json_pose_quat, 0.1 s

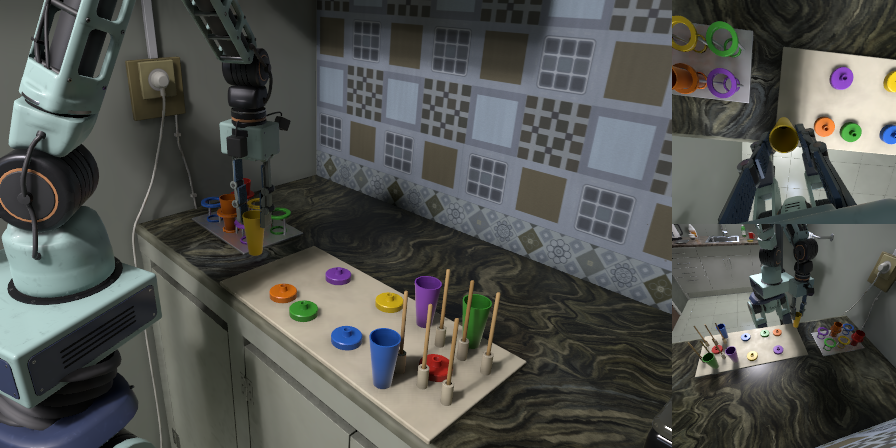R 396 -63 145, 0 0 -100, 1 -100 0, 43. Base. Camera -378 -642 560, 81 41 -42, 46 -89 2
{"arm": {"position": [0.396, -0.063, 0.145], "rotation": [0.000, -1.000, -0.004, 0.001], "gripper": 0.043}, "base": [0.000, 0.000, 0.000]}

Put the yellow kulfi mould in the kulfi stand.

{"arm": {"position": [0.438, -0.036, 0.161], "rotation": [0.002, -1.000, -0.004, 0.000], "gripper": 0.039}}
